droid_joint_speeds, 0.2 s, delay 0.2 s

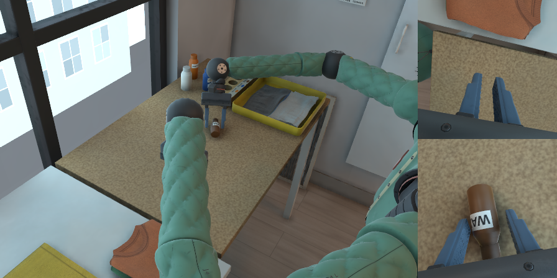R joints 76 41 -78 94 112 -81 109, 779 -104 803, -29 49 -82, 86 51 0, 49. L joints 105 68 -93 124 100 -95 -34, 617 344 952, 0 0 -100, 100 0 0, 16. Torso joints 503. Base. Camera 225 941 1661, 38 -69 -62, -85 -52 6

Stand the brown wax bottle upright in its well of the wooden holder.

[-0.11, 0.00, 0.09, -0.10, 0.23, -0.01, -0.13, 0.55, 0.00, 0.00, 0.00, 0.00, 0.00, 0.00, 0.00, 0.85, 0.000, 0.000, 0.000, 0.00]
